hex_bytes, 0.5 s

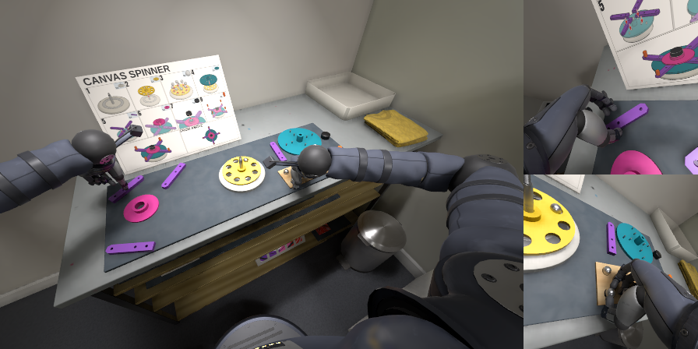R 109 501 427, 0 100 0, 4 0 100, 6, tips 17 31 106, 18 61 107, 6 43 72, -10 40 64, -21 39 58. L -438 462 388, 0 100 0, 88 0 -48, 32, tips 15 -23 125, 24 -70 126, 6 -70 125, -10 -40 66, -21 -39 59. Base. Camera 1362, 0 74 68, 100 0 0

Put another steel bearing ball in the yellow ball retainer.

8008046B7800800800FBF80780D7FF8077DB7F18018017CE8018067D97FC8017EC800800800800800800AA3800800800800800800800800800800800800800800800800800800
